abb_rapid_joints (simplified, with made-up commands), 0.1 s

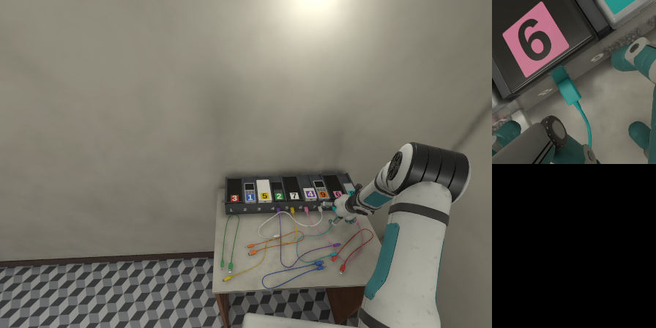R joints 19 51 102 -85 -13 -121, 675 -149 64, 50 6 -87, -85 -15 -50, 85, tips 0 28 100, 58 -19 146, 37 50 146, -36 50 146, -58 -19 146. Torso joints 791. Base. Camera 26 195 922, 72 8 -69, 11 -99 0
MoveAbsJ [18.6,51.3,102.2,-84.5,-12.6,-121.0], v10, fine, tool0;
g_MoveTo 85.4;
Set_thumb [0.0,28.5,99.9];
Set_index [58.1,-18.9,145.9];
Set_middle [36.6,50.1,145.6];
Set_ring [-36.1,49.8,146.0];
Set_little [-57.7,-18.9,146.3];
Set_torso [790.5];
Set_base [0.0,0.0,0.0];

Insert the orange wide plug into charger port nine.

MoveAbsJ [19.4,46.0,106.5,-90.5,-12.9,-115.6], v300, fine, tool0;
g_MoveTo 99.0;
Set_index [70.1,-22.9,145.9];
Set_middle [42.6,59.1,146.6];
Set_ring [-43.1,58.9,147.0];
Set_little [-70.7,-22.8,146.3];
